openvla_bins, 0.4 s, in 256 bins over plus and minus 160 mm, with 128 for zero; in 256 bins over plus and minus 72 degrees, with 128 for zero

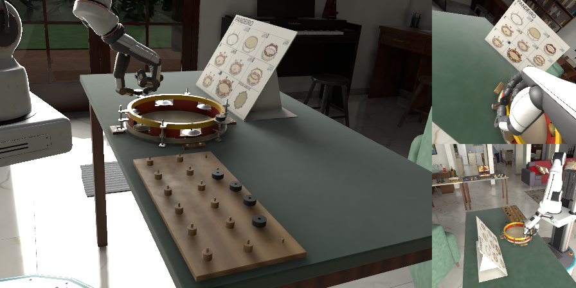R -230 -143 1282, -6 93 37, 85 -15 50, 14, tips 24 42 154, 24 92 156, 9 62 105, -14 57 93, -31 55 84. Base. Camera 426, 6 -92 -38

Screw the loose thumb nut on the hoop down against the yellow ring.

128 128 128 128 128 128 14 128 131 128 129 124 128 128 128 128 128 128 128 128 128 128 128 128 128
